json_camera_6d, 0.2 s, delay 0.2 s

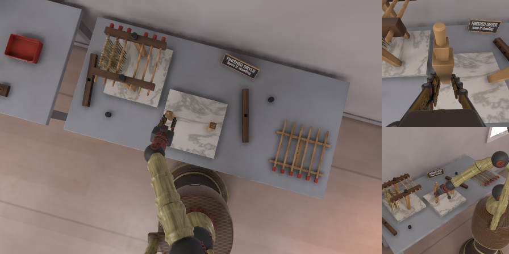R -101 -36 1253, 15 -51 85, 97 26 -1, 29. Base. Camera 1412, 0 -7 -100
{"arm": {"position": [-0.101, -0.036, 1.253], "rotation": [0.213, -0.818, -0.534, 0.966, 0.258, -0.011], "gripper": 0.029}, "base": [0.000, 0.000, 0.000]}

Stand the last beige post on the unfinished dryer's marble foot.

{"arm": {"position": [-0.096, -0.035, 1.264], "rotation": [0.218, -0.818, -0.532, 0.966, 0.259, -0.004], "gripper": 0.019}, "base": [0.000, 0.000, 0.000]}
